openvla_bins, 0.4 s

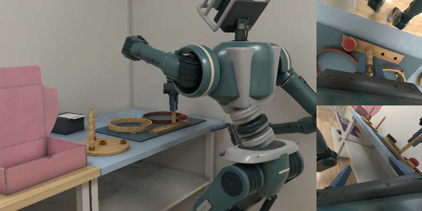R 267 162 1739, -96 23 -18, -28 -86 42, 110. L 72 12 1809, 0 98 19, -54 16 -83, 18. Base. Camera 1240, 0 -98 -18

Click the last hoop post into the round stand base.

128 128 128 128 128 128 255 127 116 124 128 128 128 0 128 128 128
